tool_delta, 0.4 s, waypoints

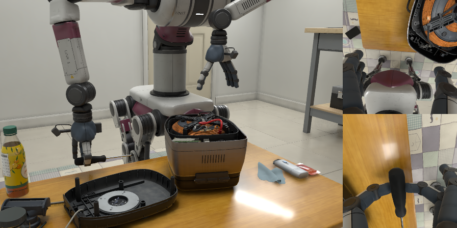R -281 434 992, -1 100 0, -40 0 92, 18, tips 0 -22 130, 23 78 145, 0 14 128, -23 80 144. L 171 204 1197, 0 100 0, -88 0 -47, 126, tips 0 76 145, 23 -74 147, 0 -74 147, -23 -74 147. Camera 477, 0 26 97, 100 -1 0

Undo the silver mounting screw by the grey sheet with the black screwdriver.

R506451418499500500485t500517488i500500500m500480491r500498501 L500500500
